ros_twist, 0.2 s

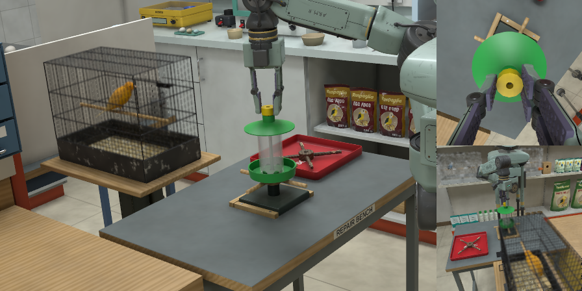R 730 -110 238, 0 0 -100, -86 -51 0, 30. Base. Camera -331 1054 701, 69 -65 -33, -71 -70 -9

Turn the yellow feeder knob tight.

twist: {linear: {x: 0.000, y: 0.000, z: 0.000}, angular: {x: 0.00, y: 0.00, z: -2.21}}
gripper: {position: 0.020}
cmd_vel: {linear: {x: 0.000, y: 0.000}, angular: {z: 0.00}}
